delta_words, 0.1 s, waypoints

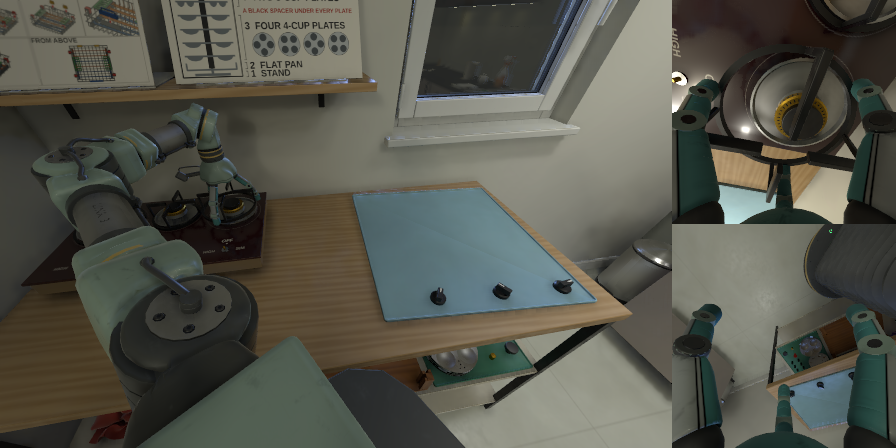R 453 255 -127, 0 100 0, -64 0 77, 142, tips 0 -82 147, 71 41 147, -71 41 147. L -326 436 611, 0 100 0, -82 1 57, 142, tips 0 85 145, 72 -41 145, -73 -41 145. Base. Head 50 40. Camera 558, 0 65 76, 100 0 0

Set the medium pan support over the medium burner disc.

R right 0 tipaway 0i500500500 L left 5 down 14 away 22 cw 1 close 5t500474506i465521507m535520507 B500500500 E499500
